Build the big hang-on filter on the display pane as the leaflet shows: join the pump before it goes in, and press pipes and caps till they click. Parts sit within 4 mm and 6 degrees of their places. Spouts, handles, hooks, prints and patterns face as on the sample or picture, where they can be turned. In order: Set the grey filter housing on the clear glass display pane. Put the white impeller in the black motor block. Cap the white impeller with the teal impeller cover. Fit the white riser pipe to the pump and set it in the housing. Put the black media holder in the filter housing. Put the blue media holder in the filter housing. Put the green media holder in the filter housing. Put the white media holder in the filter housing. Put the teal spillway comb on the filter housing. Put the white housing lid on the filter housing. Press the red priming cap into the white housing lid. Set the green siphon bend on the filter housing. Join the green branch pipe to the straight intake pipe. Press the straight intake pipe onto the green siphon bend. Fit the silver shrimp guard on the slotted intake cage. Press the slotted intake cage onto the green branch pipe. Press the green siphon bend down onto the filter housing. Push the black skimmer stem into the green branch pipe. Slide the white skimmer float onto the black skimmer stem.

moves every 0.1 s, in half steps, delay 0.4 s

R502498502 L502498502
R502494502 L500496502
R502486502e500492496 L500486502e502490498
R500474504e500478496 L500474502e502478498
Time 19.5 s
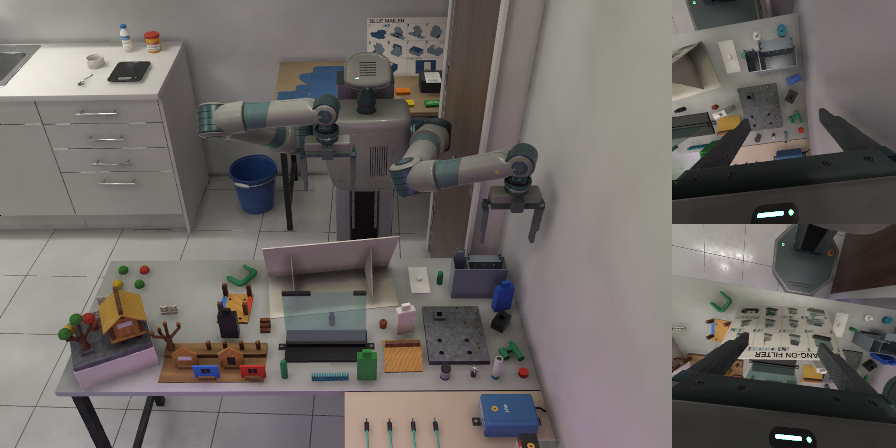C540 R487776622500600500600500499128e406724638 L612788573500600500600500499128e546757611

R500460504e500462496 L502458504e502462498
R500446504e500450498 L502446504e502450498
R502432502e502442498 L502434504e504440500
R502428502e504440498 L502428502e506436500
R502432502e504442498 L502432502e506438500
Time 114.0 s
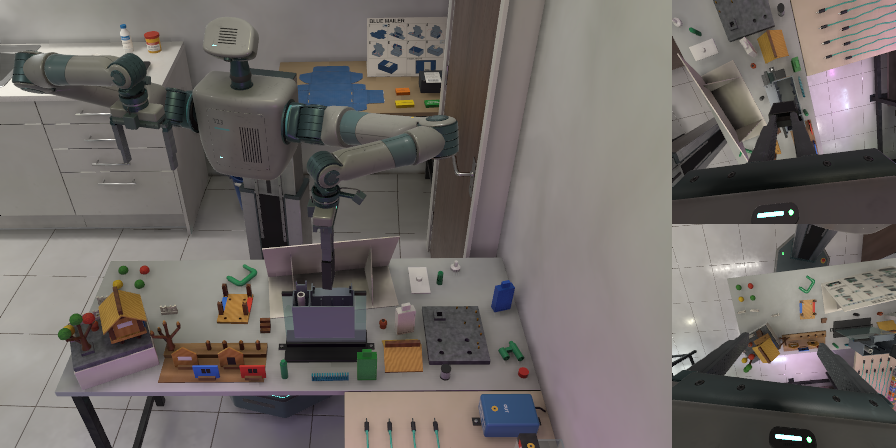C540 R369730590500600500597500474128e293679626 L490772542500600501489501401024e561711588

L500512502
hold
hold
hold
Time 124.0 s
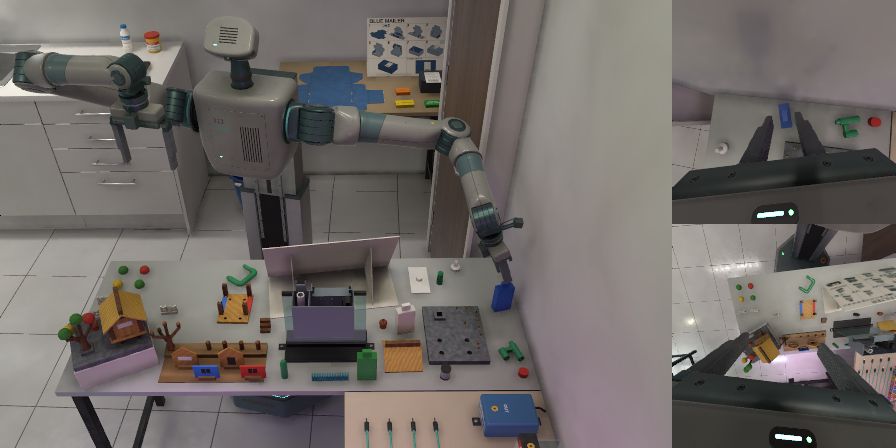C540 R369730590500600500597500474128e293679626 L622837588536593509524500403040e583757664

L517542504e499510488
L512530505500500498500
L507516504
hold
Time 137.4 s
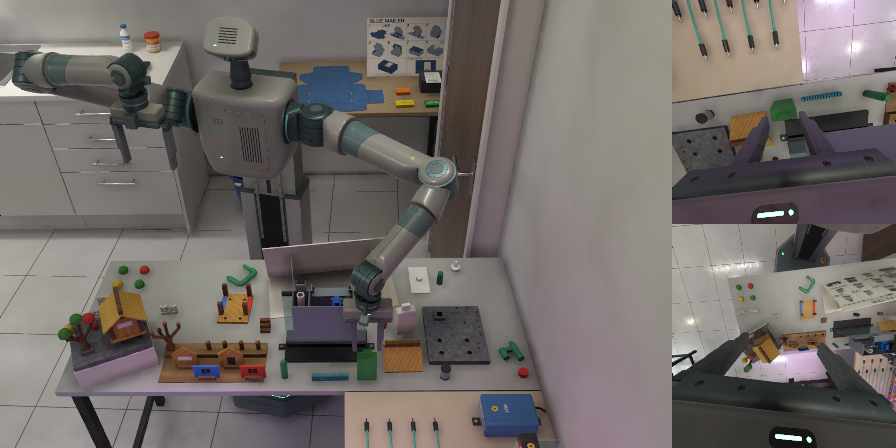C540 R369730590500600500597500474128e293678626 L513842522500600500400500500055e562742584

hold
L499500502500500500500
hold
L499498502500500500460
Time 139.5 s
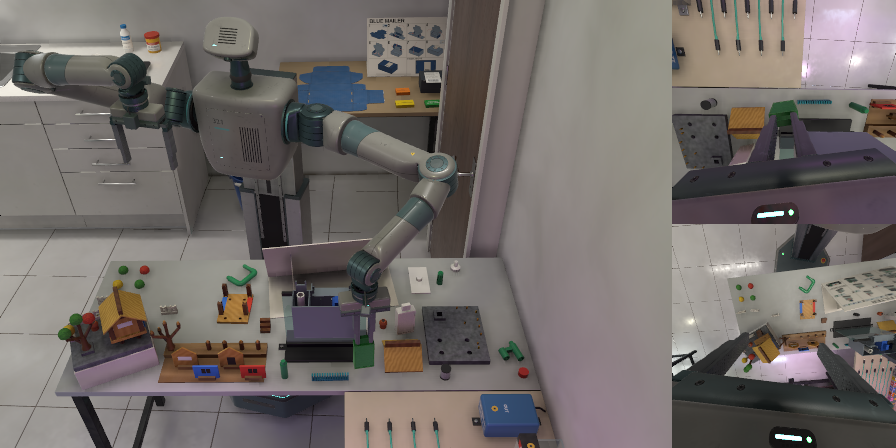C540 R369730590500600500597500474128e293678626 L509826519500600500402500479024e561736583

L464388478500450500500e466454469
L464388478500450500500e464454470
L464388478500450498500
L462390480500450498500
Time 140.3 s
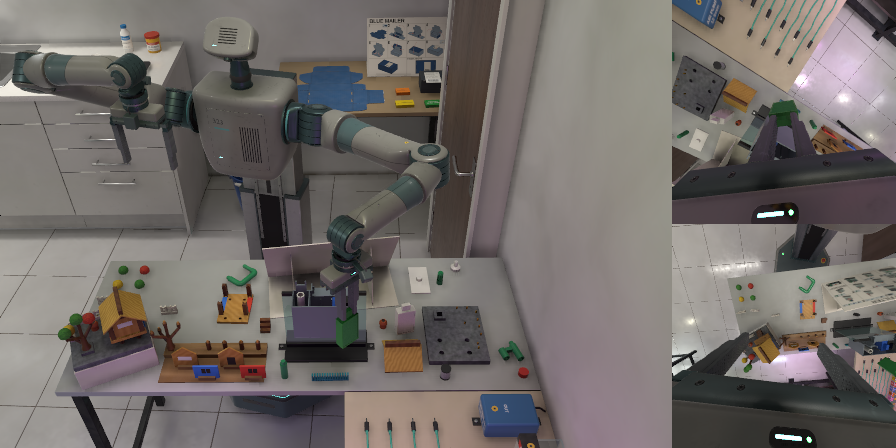C540 R369730590500600500597500474128e293678626 L498791510500600501429501430024e552723575

L469466577500450500500
L472482597500448500500
L472490607502450500500e530494530
L473500609502452500500e527496528
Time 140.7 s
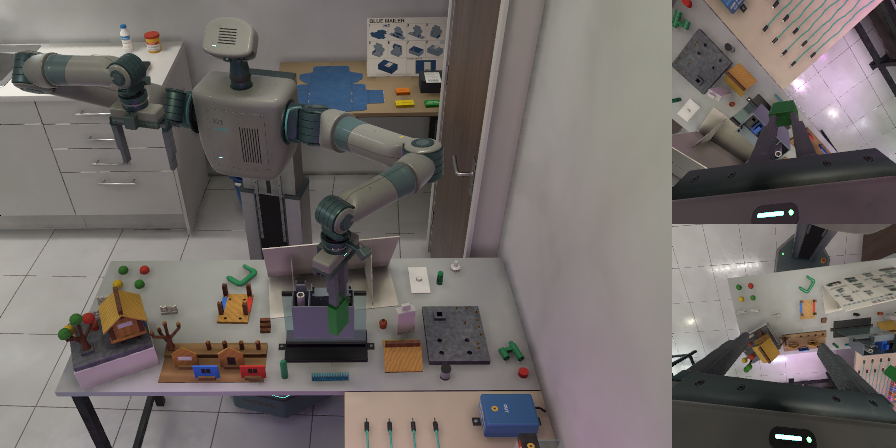C540 R369730590500600500597500474128e294678626 L493778510500600501448501415024e549718573

L476506605502456501500e523496525
L478518588502462501500e519502520
L483524566502472501500e513510511
L490530544502482500500e507512504
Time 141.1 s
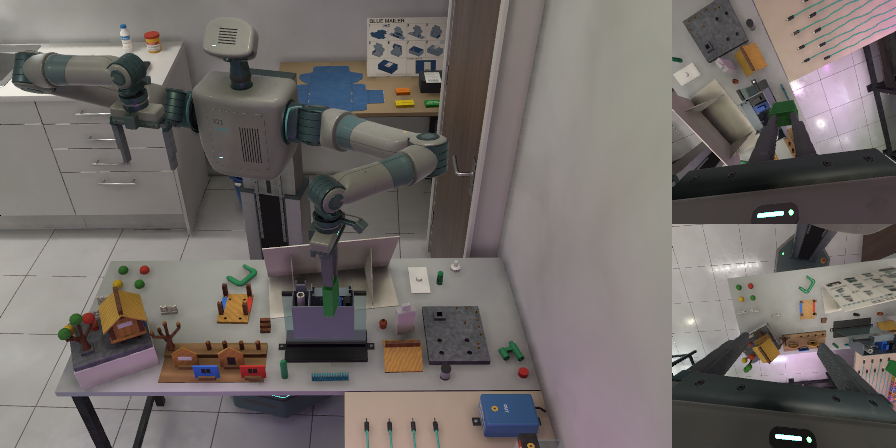C540 R369730590500600500597500474128e294678626 L489773523500600500474500404024e553717578

L494530524
L497522511
L499514504
hold
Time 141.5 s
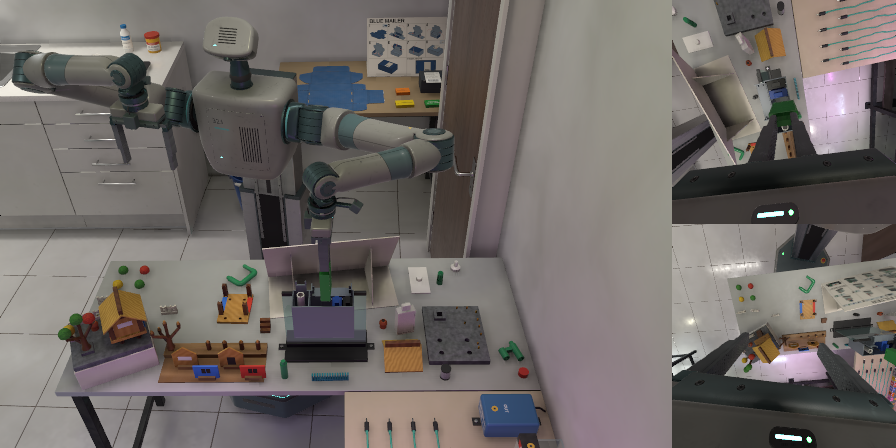C540 R369730590500600500597500474128e293678626 L485776537500600501495501400024e557716582

hold
hold
hold
hold
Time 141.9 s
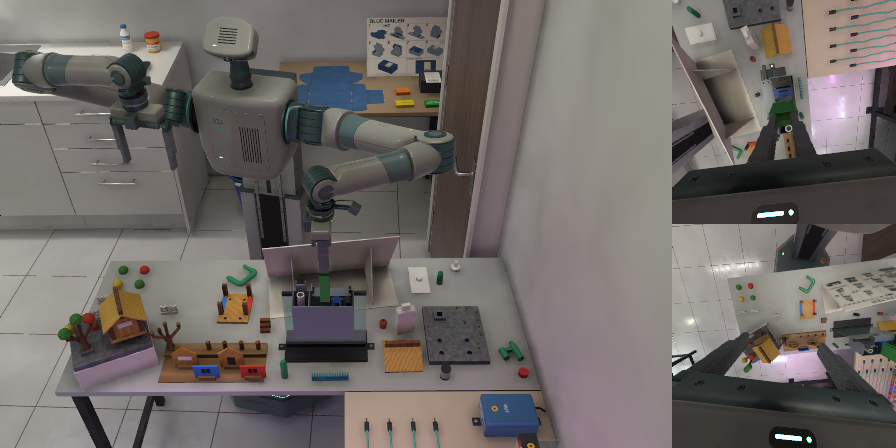C540 R369730590500600500597500474128e293678626 L485780539500600501499501400024e558718582

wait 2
L497504503
L495512503
L496522501
L496528501
L498528499
L500524498
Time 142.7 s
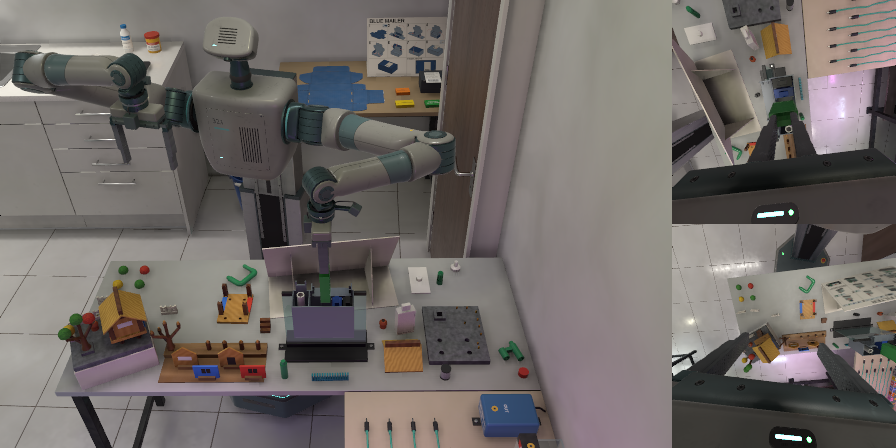C540 R369730590500600500597500474128e293678626 L485781540500600501499501400024e558719582

L500520500
L498518500
L499518502
L499518502
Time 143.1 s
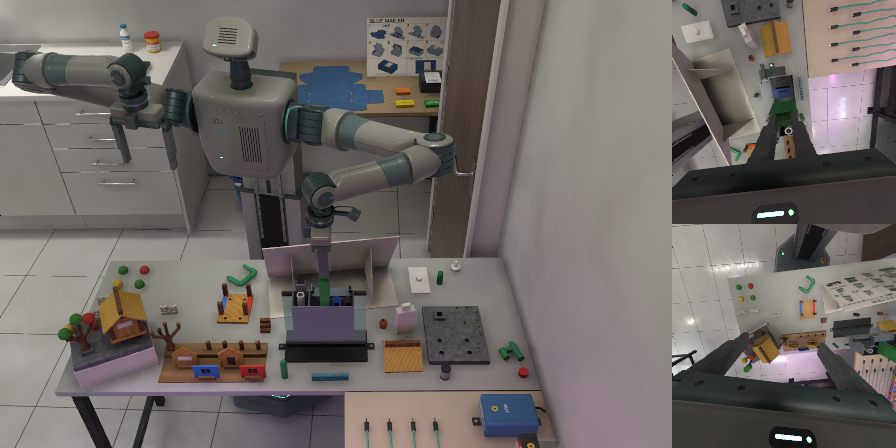C540 R369730590500600500597500474128e293678626 L484785539500600501499501400024e558720581

L499518502
L499514502
hold
hold
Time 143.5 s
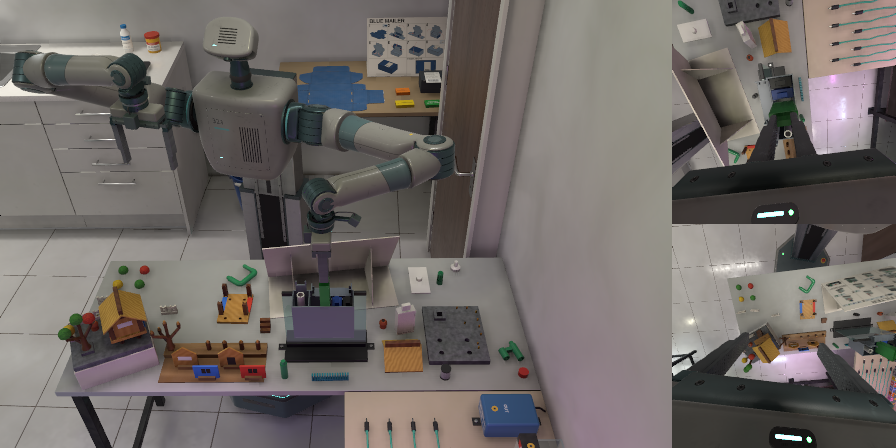C540 R369730590500600500597500474128e293678626 L484789539500600501499501400024e558722581

hold
hold
L499508502
L499520502
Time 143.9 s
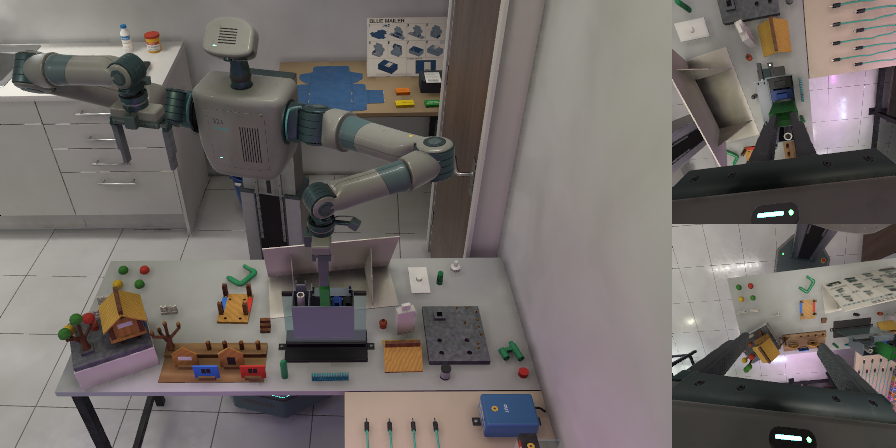C540 R369730590500600500597500474128e293678626 L485791539500600501499501400024e558723581

L499540504
L497554505
L497564505
L497566503e496518493
L497566505
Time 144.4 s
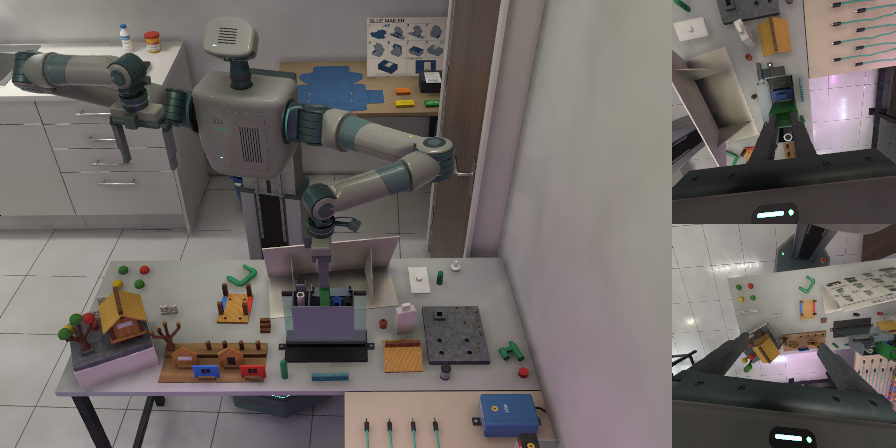C540 R369730590500600500597500474128e293678626 L485793539500600501499501400024e558723581

L497562505
L497552505
L497540503
L497528503
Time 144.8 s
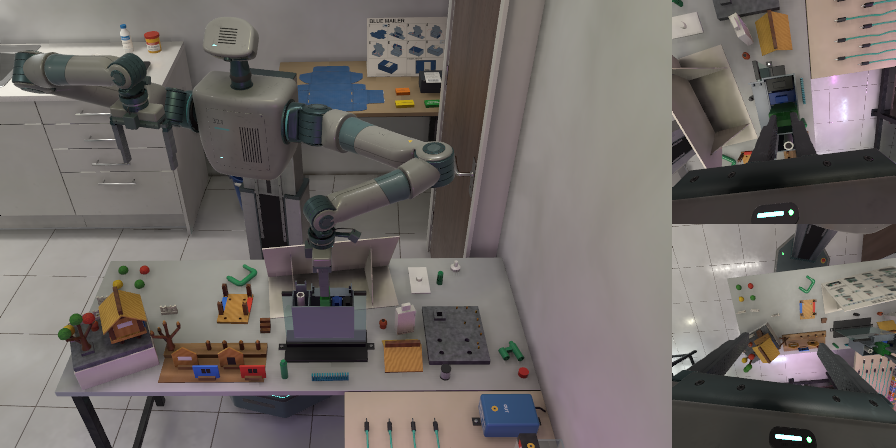C540 R369730590500600500597500474128e294679626 L485804539501600501499501400024e557727580

L499518502
hold
hold
hold
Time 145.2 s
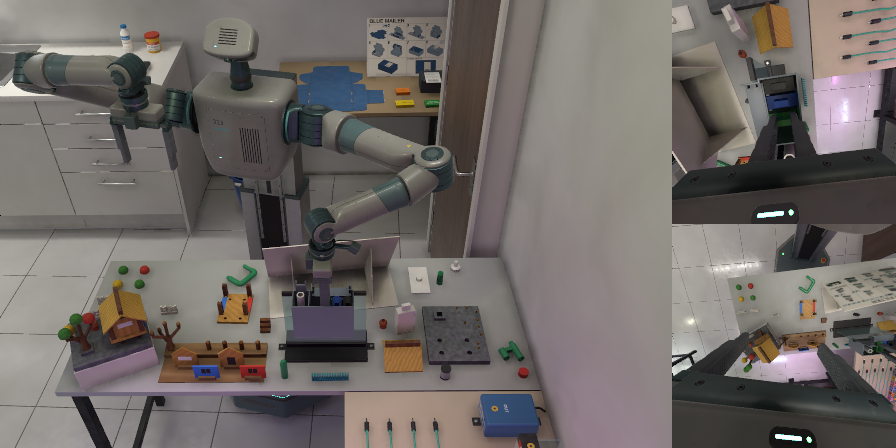C540 R369730590500600500597500474128e294679626 L485812539501600501499501400024e557729579

hold
L499500502
L499498502500500502510
L499496502500500502508
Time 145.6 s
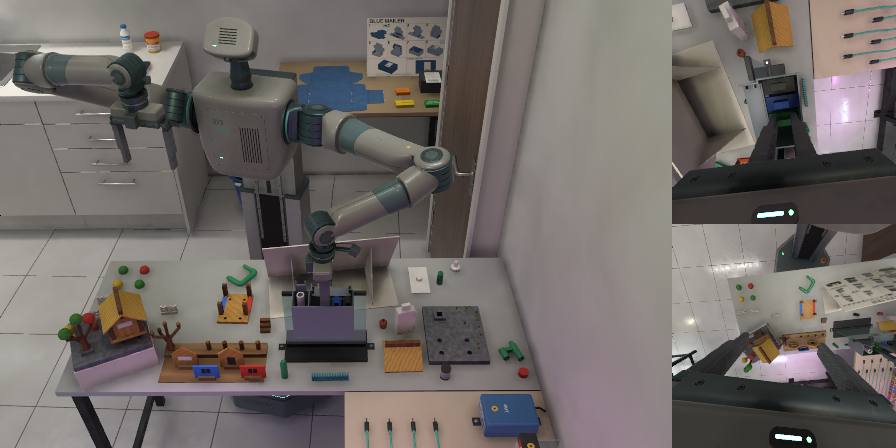C540 R369730590500600500597500474128e294679626 L485813539501600501499501400024e557730579

hold
L499494504
hold
L499486504
L499472502
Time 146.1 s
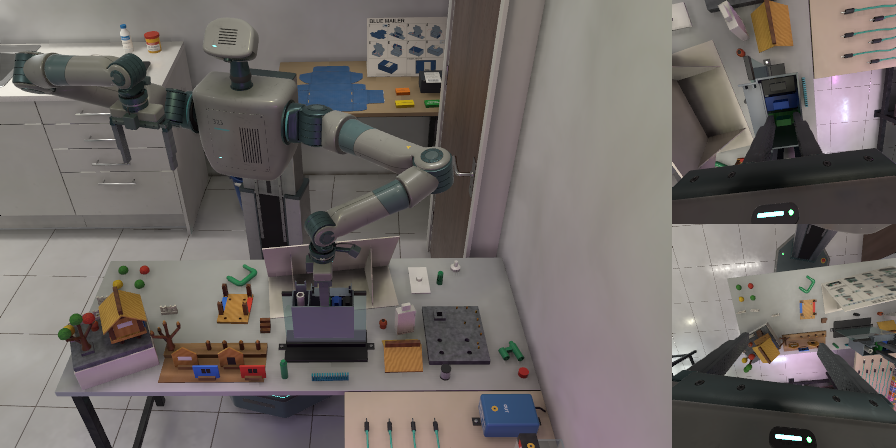C540 R369730590500600500597500474128e294679626 L484814539500600501499501400033e557730579

L499448502
L499426502
L501408504e499464504
L506398507500504498500
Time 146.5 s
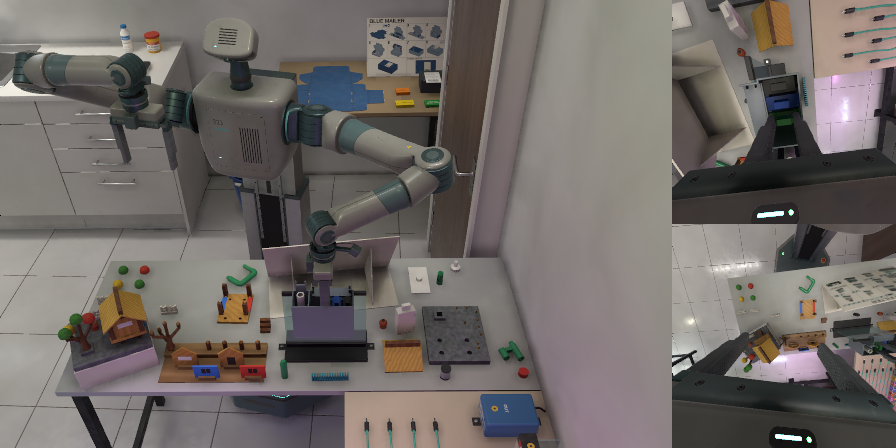C540 R369730590500600500597500474128e294679626 L485812539500600501499501400032e558730580

L517406512500510500500
L536420520500518500523
L561446531500528500500
L582468540500538500500
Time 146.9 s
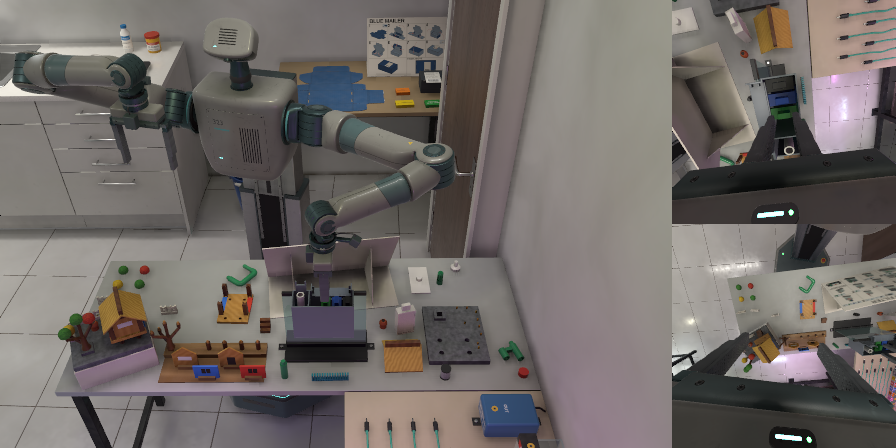C540 R369730590500600500597500474128e294679626 L485803539500600501500501400032e558727581

L598484546500544500500
L604494549500548500500
L602506547500548498500
L598520546500550498500
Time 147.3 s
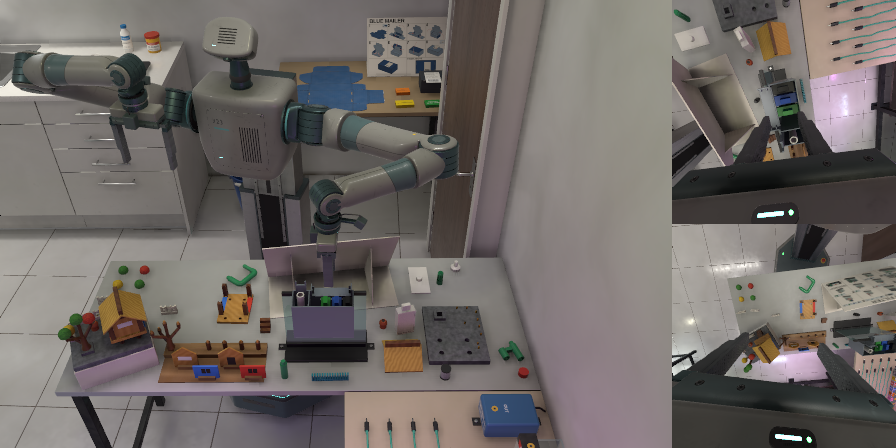C540 R369730590500600500597500474128e293678626 L489790541500600501491501400055e562724586

L586540543500550498500
L579558538501550498500
L572574534500550500500
L568586533500550500500
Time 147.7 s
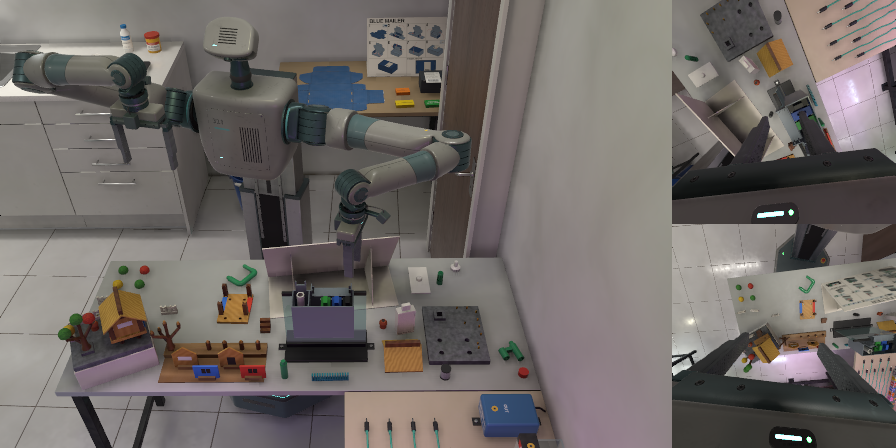C540 R369730590500600500597500474128e293679626 L506788548499600501466500406055e572729601

L565592532500550500500
L563594532500550498500
L563594532500550498500
L563594530498550500500e513522561
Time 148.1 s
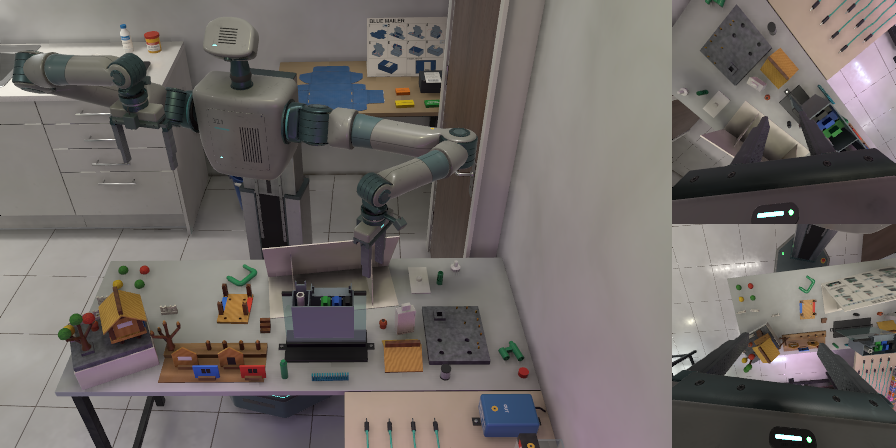C540 R369730590500600500597500474128e293679626 L519797554500600501442501419055e579736614

L561594531498550500500e511522555
L560592529498548500500e510518551
L552586529498544500500e505516538
L545576524500536500500
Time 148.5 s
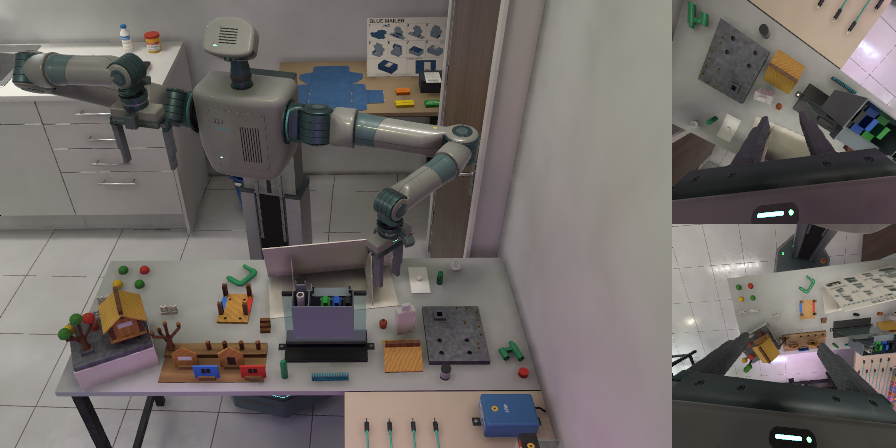C540 R369730590500600500597500474128e293679626 L530812559500600501422501438055e582740625

L531560517500526498500
L519546512498516499500
L508530506
L503518503
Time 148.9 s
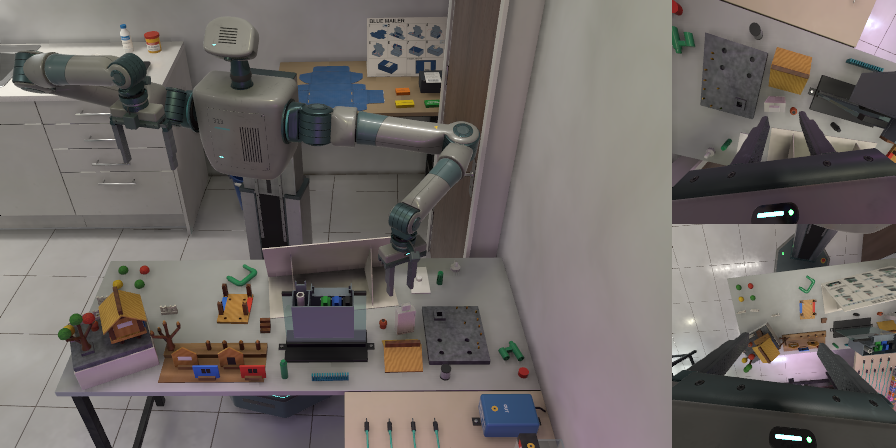C540 R369730590500600500597500474128e293679626 L540829564500600501407500464055e584744635

hold
L499502502500500500500
hold
L499498502
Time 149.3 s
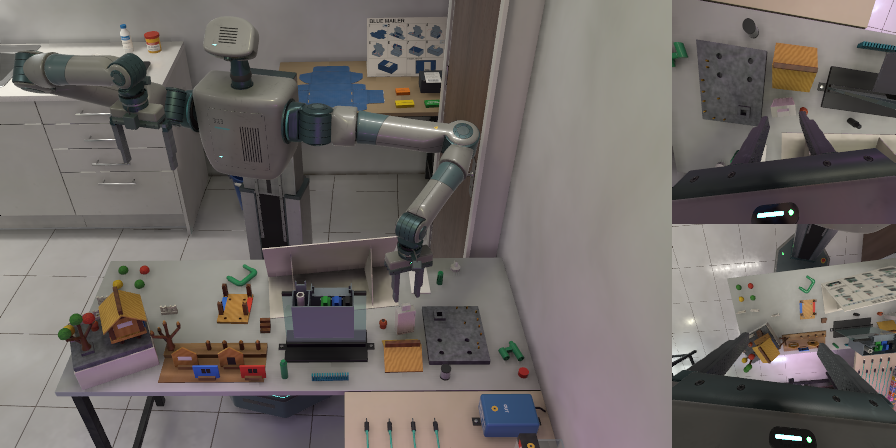C540 R369730590500600500597500474128e293679626 L544837565500600500404500472055e584744635

hold
hold
hold
L499510502500502500500
L499522502500504500500
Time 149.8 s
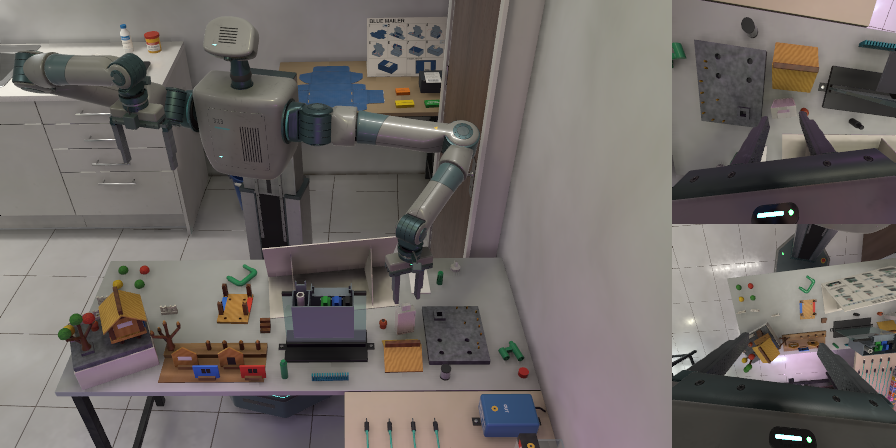C540 R369730590500600500597500474128e293679626 L544838565500600500404500473055e584744635

L498540500500506500500
L500548500
L500544500500504500500
L499532502
L499516502
L499508504
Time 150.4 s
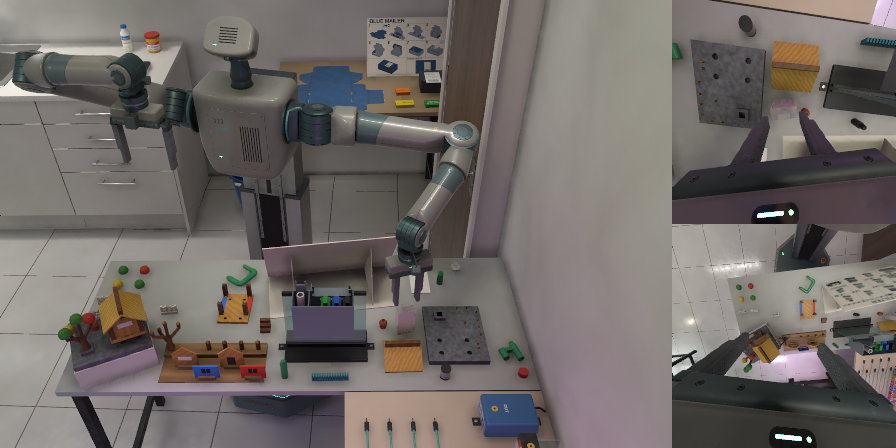C540 R369730590500600500597500474128e293678626 L544841565500600500403500474055e584743634

hold
hold
hold
L498496500500500500460
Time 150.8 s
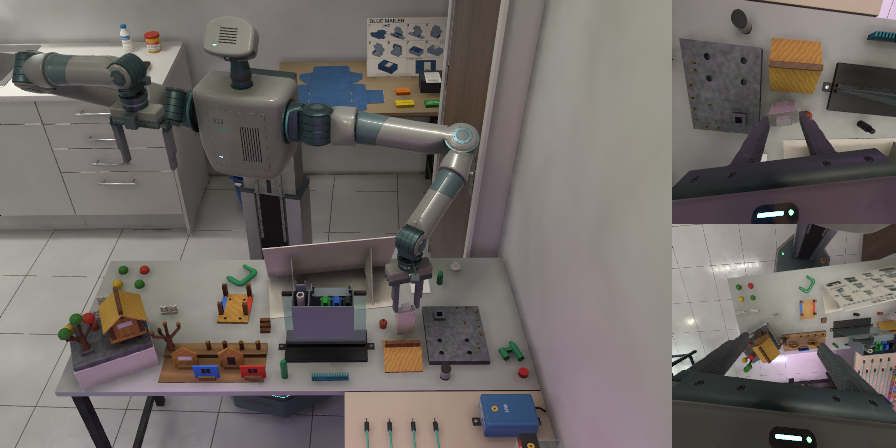C540 R369730590500600500597500474128e293678626 L544847565500600501403500476055e584743631

L498496500500500500460
L499496502500500500460
L499498502500500500475
hold
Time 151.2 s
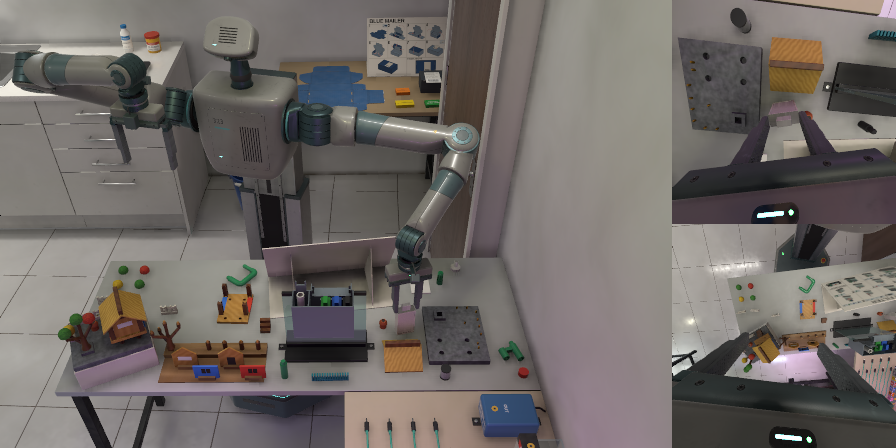C540 R369730590500600500597500474128e293678626 L544848565500600500403500476055e584743630

hold
L499492502
L499486502
L499470502
L497452503500498500500
L491430506500492500500
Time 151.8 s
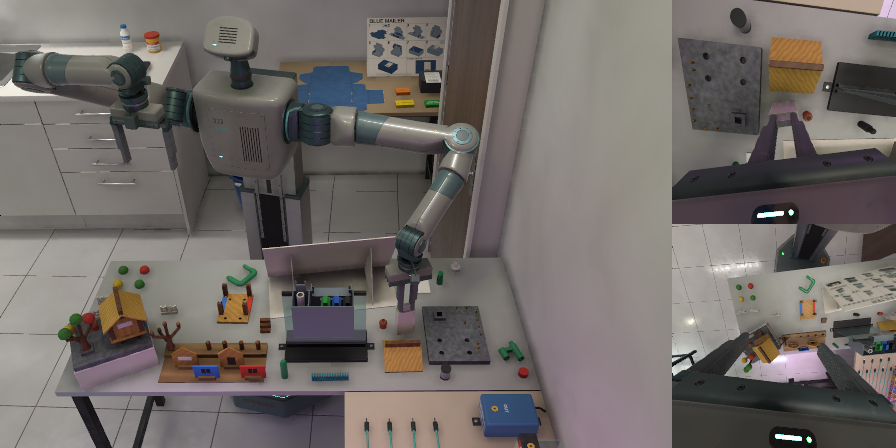C540 R369730590500600500597500474128e293678626 L544848565500600501403500476024e584743630

L482410511500486500500
L471394515500478500500
L460382520500470498500
L454374521500462498500
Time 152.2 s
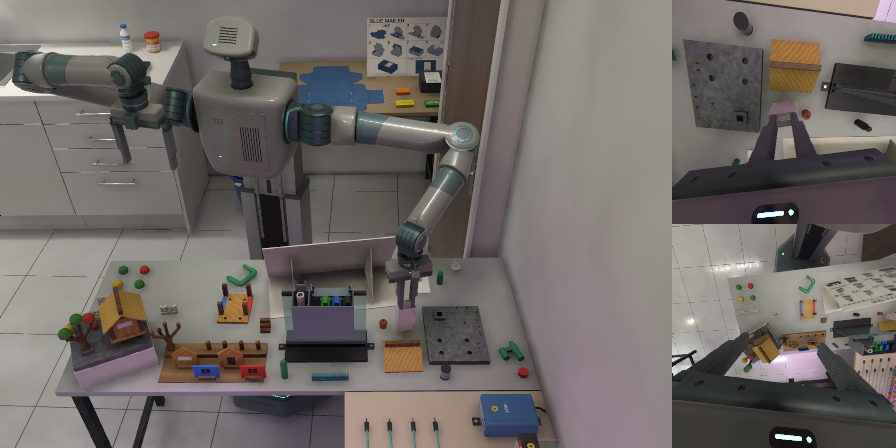C540 R369730590500600500597500474128e293679626 L544843565500600500403500475024e584743632

L448370525502458500500
L446368525502456500500
L447368527502456500500
L447368527502456500500
